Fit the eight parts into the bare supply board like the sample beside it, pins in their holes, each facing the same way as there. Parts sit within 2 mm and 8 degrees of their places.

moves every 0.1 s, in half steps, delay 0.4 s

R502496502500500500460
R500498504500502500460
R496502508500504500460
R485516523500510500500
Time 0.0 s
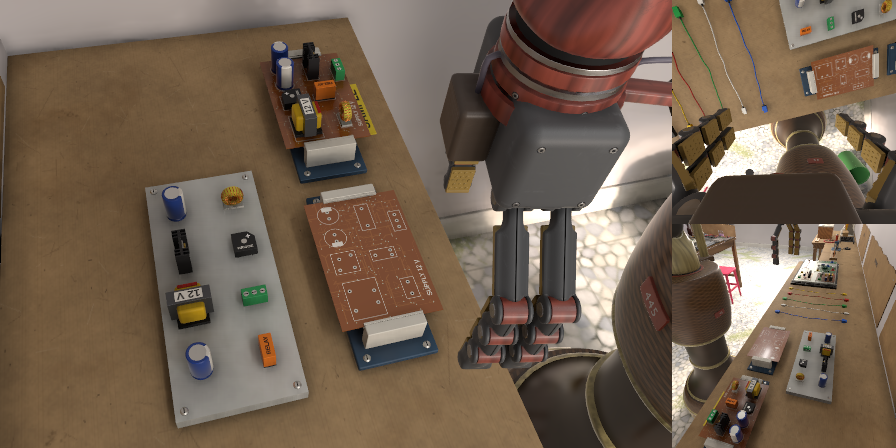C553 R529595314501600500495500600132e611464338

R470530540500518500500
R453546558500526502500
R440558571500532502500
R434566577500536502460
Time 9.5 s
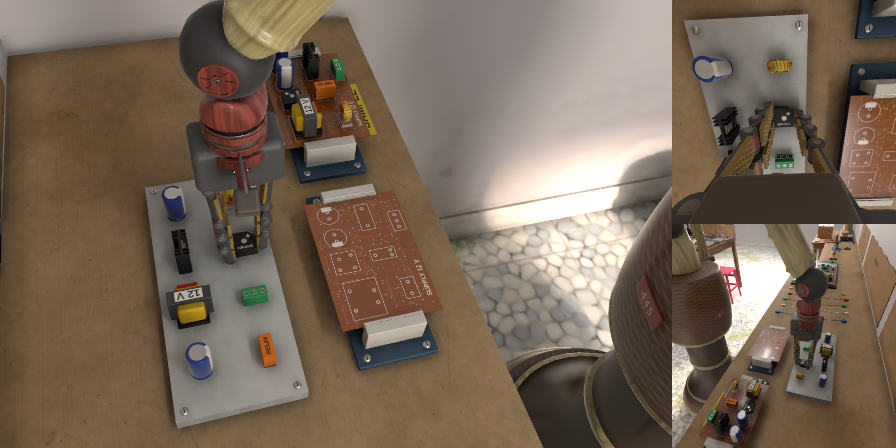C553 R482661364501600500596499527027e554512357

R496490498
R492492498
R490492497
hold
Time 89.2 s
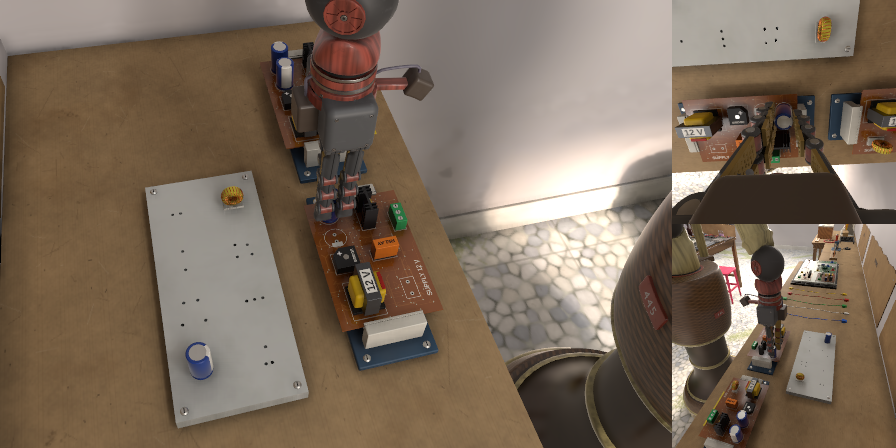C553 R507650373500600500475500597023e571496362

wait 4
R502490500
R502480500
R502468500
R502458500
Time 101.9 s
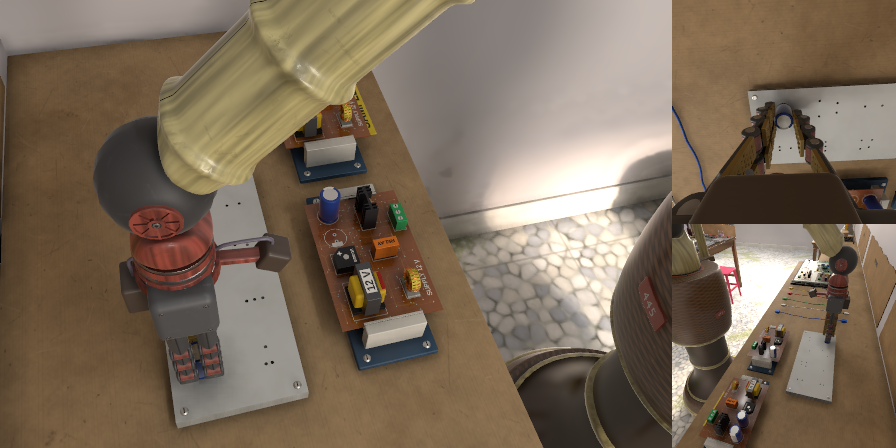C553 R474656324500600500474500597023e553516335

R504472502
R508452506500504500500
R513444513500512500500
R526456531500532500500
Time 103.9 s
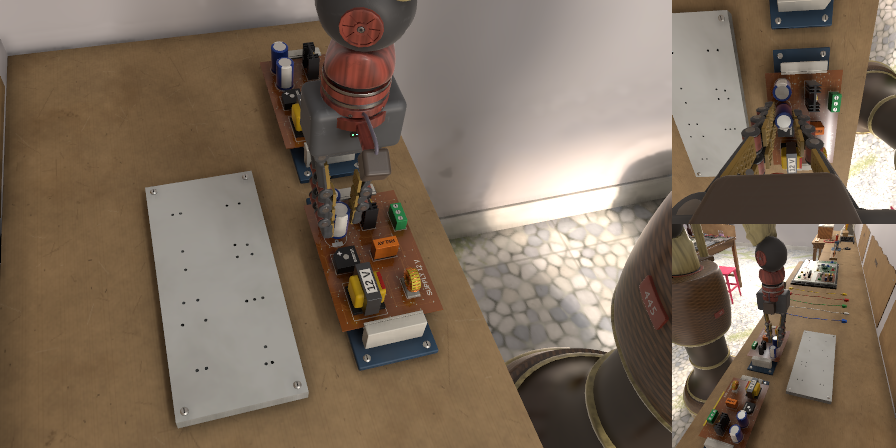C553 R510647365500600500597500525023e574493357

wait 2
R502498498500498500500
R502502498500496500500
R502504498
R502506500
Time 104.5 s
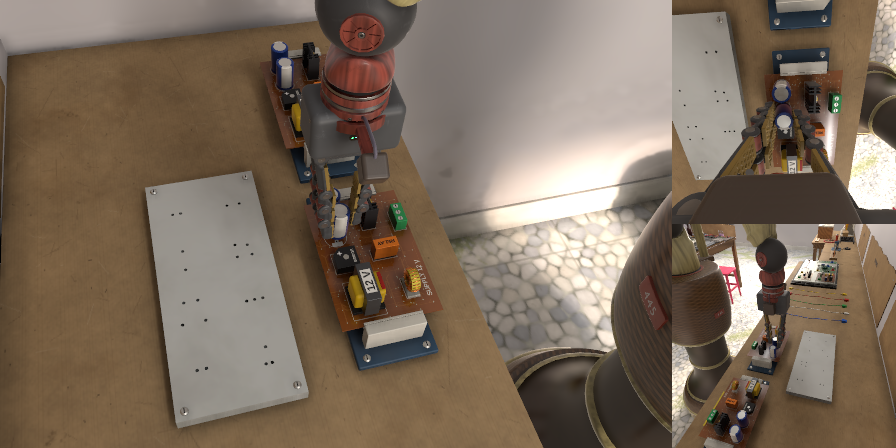C553 R510648365500600501597500525023e573493357

R502506500
R502506500
R502504500
hold
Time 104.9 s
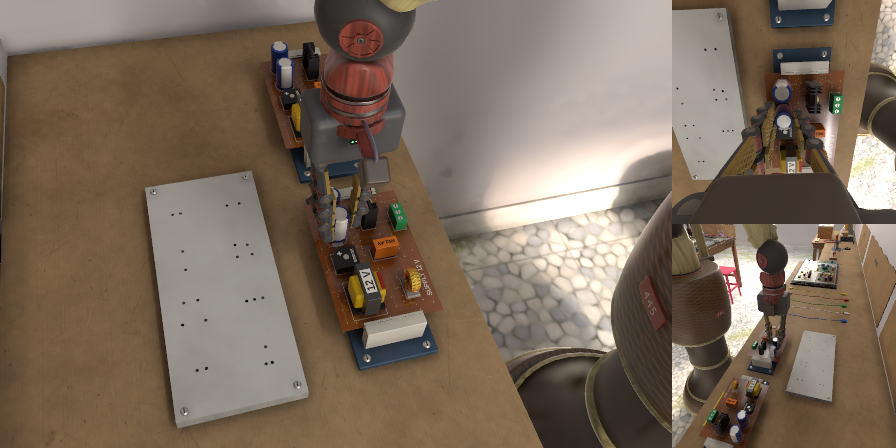C553 R510649365500600501596500527023e573494357

hold
R502498500500500500510
R502498500500500500507
hold
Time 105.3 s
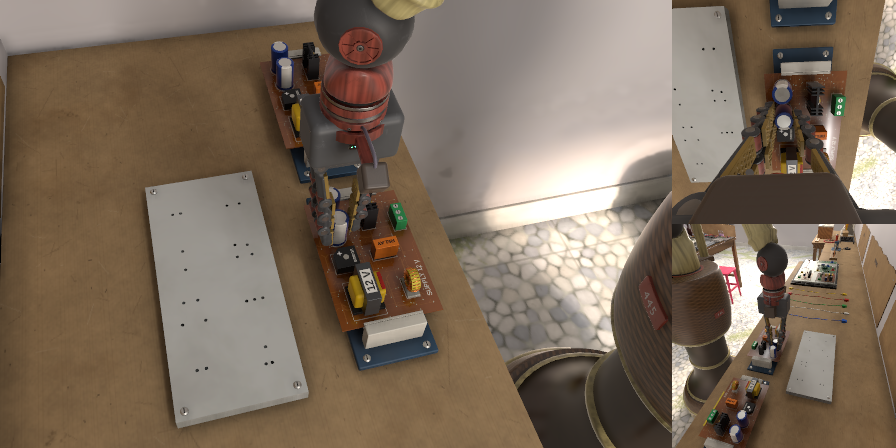C553 R510650365500600501596500527023e572495357

hold
hold
hold
R502494500
R502488500
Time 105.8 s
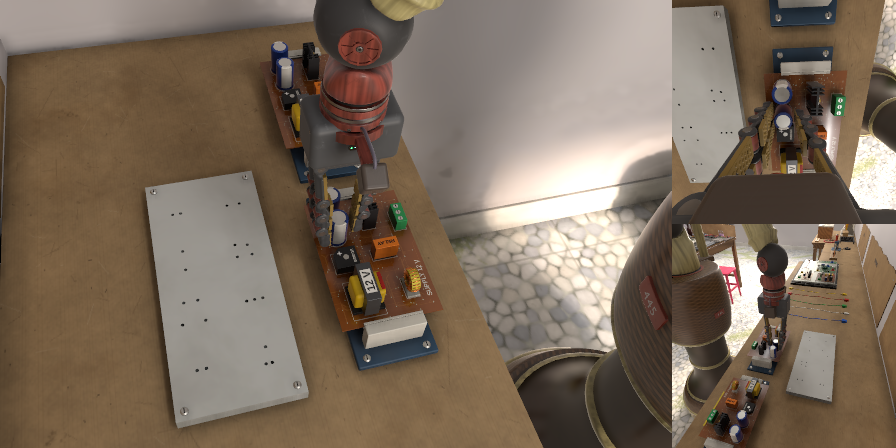C553 R510650365500600501596500527032e572495357

R502474500
R502454500
R504432500500500500539
R504416500
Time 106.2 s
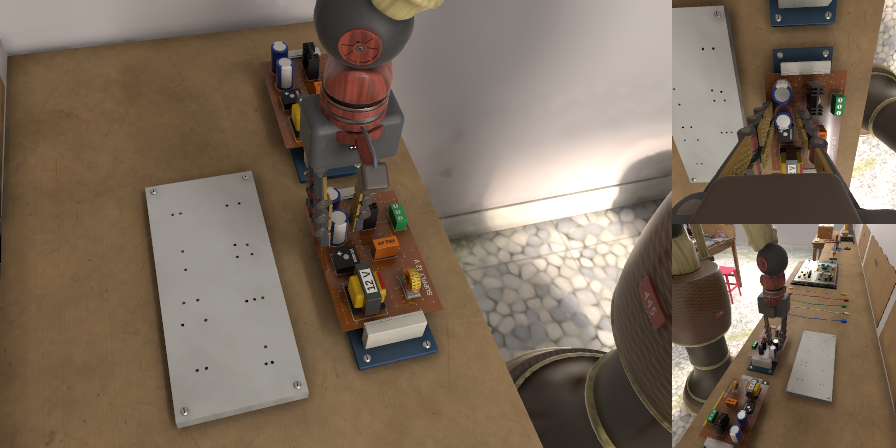C553 R510650365500600501596500527030e572495357

R502414500
R502424500
R502446500
R502468500
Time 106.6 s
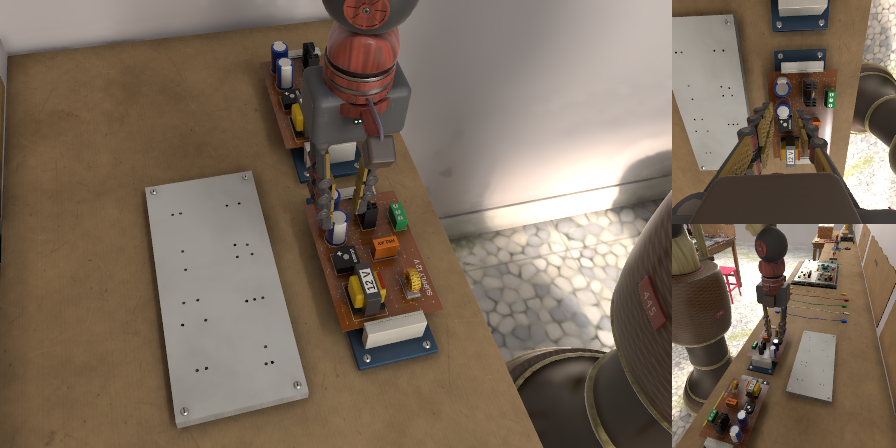C553 R510639365500600501596500527030e577489357

R502486502
hold
hold
hold
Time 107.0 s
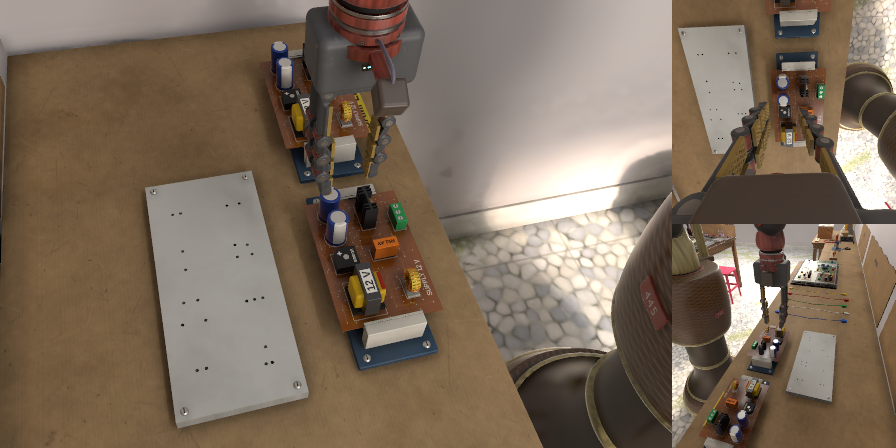C553 R510625364500600501596500527045e585481356

R502496500
hold
hold
R502498498
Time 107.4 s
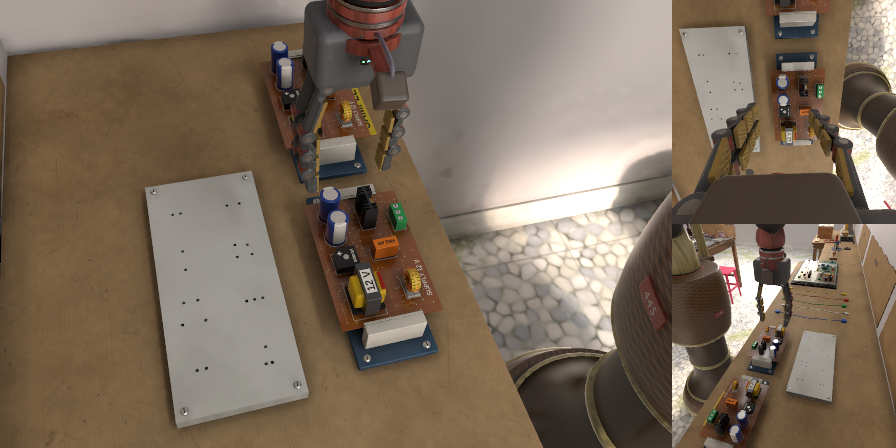C553 R510625365500600501596500527069e585481356

hold
R502496500
hold
hold
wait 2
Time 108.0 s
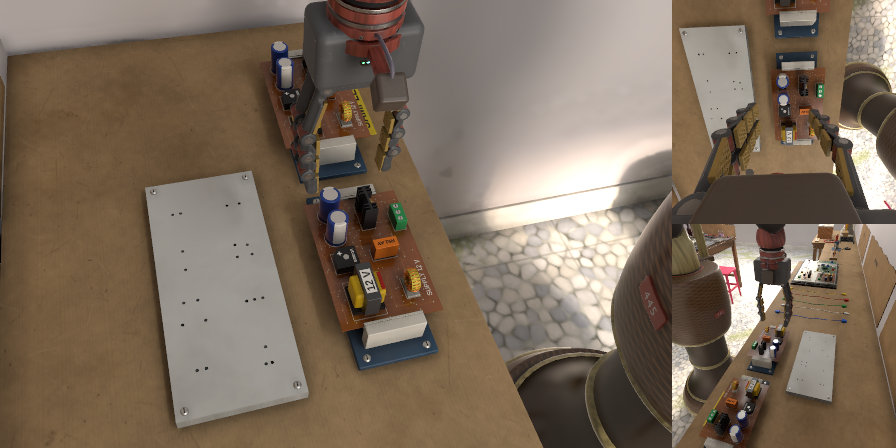C553 R510625364500600501596500527069e585481355

hold
hold
hold
hold
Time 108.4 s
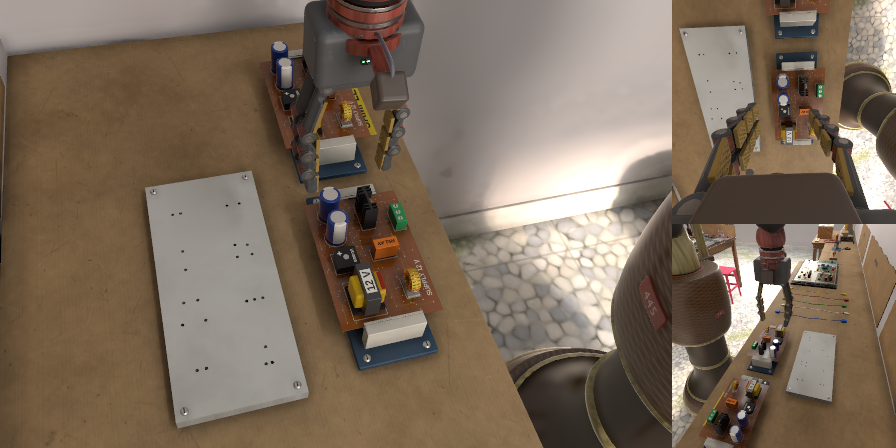C553 R510624364500600501596500527069e585481355

hold
hold
hold
hold
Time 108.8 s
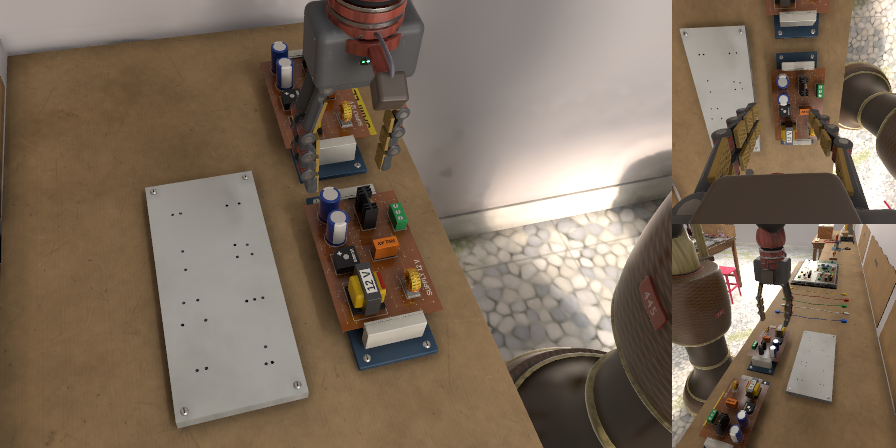C553 R510624364500600501596500527069e585481355

done
